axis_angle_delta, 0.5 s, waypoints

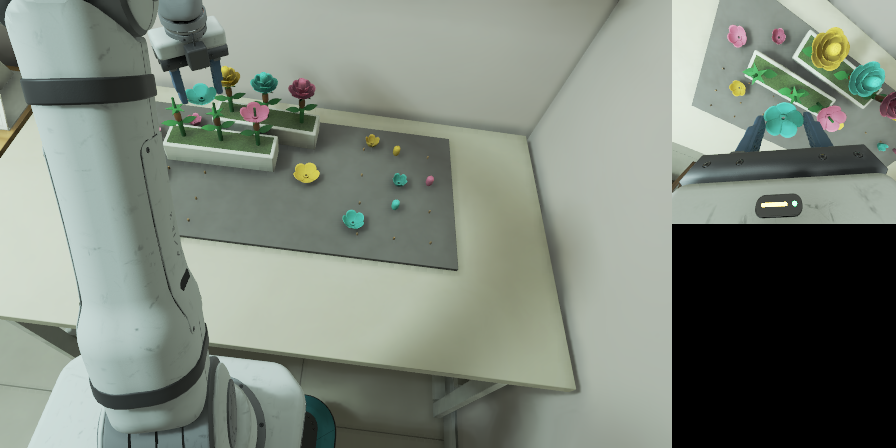R 604 130 209, 0 1 -100, 58 -82 0, 55. Base. Camera 13 -130 738, 54 -2 -84, 9 -99 8

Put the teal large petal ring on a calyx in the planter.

position: 2.5 -1.1 -1.7; rotation: -0.14 -0.02 0.99 0.5; gripper: 5.3
base: 0.0 0.0 0.0
